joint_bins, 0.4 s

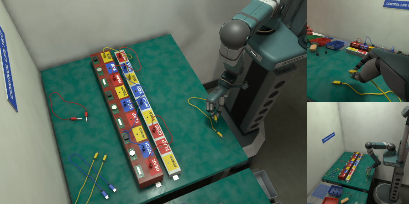R joints -30 70 142 -91 39, 359 211 90, 19 55 -81, 98 -2 21, 3, tips 15 31 124, 16 53 126, 6 44 66. Torso joints 783. Base. Camera 879 729 1226, -21 -51 -83, -92 38 0

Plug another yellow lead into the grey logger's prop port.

154 93 122 174 61 0 128 128 128 128 128 128 128 128 128 128 128 128 128
